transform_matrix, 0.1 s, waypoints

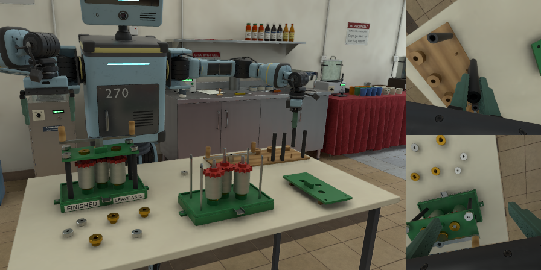R 442 -303 327, 0 0 -100, -1 -100 0, 110. L 311 711 192, 1 1 -100, 72 -69 0, 16. Base. Camera 1473 -271 540, -88 39 -27, 40 91 1
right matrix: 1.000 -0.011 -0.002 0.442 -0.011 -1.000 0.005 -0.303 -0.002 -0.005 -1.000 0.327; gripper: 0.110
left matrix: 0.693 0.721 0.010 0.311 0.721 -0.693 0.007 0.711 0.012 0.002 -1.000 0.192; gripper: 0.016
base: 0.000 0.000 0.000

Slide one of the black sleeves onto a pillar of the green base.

right matrix: 1.000 -0.010 -0.011 0.442 -0.010 -1.000 0.011 -0.303 -0.011 -0.011 -1.000 0.326
left matrix: 0.720 0.694 0.002 0.325 0.694 -0.720 0.006 0.688 0.005 -0.003 -1.000 0.205; gripper: 0.000
